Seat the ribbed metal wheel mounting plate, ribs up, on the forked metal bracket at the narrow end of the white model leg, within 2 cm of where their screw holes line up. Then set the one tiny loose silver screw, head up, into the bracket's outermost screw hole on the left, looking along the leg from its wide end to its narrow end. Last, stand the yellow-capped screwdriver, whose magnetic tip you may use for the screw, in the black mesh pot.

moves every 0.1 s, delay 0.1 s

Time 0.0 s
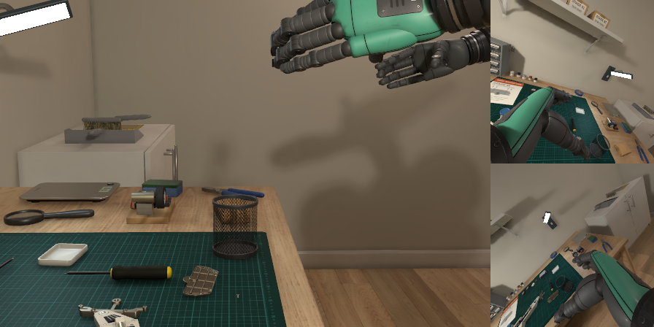C511 R579502512432532434432508573096t515488623i521606624m504606625r487607622l472604602e667546572 L525495405472545585596514524096t515512623i521394624m504394625r487393622l472396602e590558369

hold
R500503500e502500503 L500503501e497503502
R499511501e504502508 L499510502e491511505
R497521503499500499500e506502516 L498519502499500499500e486520508
R492534507497500497500e506514515 L497525502e485526509
R489547511496500496500e505531508 L498527501e487529511
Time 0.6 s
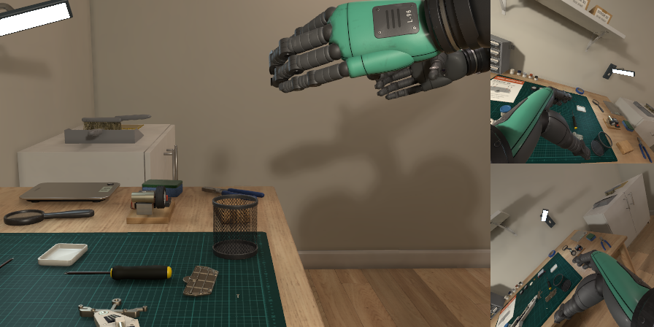C511 R578508513432532434433509573096t515488623i521606624m504606625r487607622l472604602e669547575 L524500405472546584596513524096t515512623i521394624m504394625r487393622l472396602e587563372

R490544510497500497500e500537505 L500523500e488526508
R491541509497500497500e497537504 L501521500e488524506
R492539508497500496500e495535504 L501519500e487522506
R492540508496500496500e496535504 L501518499e486521506
R493536507497500497500e494534504 L502515498e484519505
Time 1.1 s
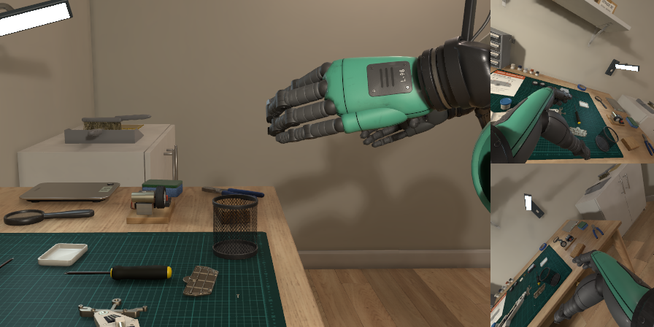C511 R572534518435532431434520572096t515488623i521606624m504606625r487607622l472604602e669565579 L524514406472546584596513525096t515512623i521394624m504394625r487393622l472396602e580578376

R495526505498500498500e488529506 L502510498501500501500e482514503
R498510502 L502502498e486506502
L502498498
hold
hold
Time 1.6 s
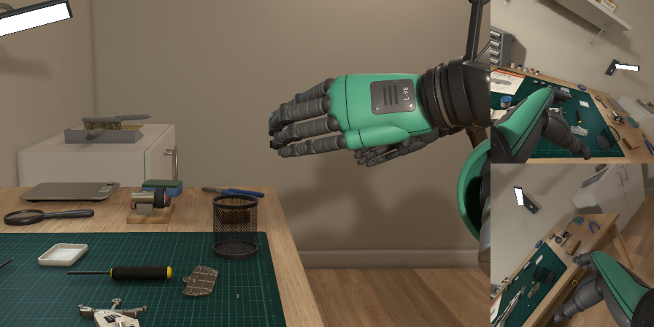C511 R570542520435532431434523572096t515488623i521606624m504606625r487607622l472604602e665576581 L524517405471545585596514525096t515512623i521394624m504394625r487393622l472396602e573584378

L499502501
hold
Li499500500m500508500r500503501
Li497500500m500530494r500525500l501510505
Li495500500m501552474r501555484l504540505
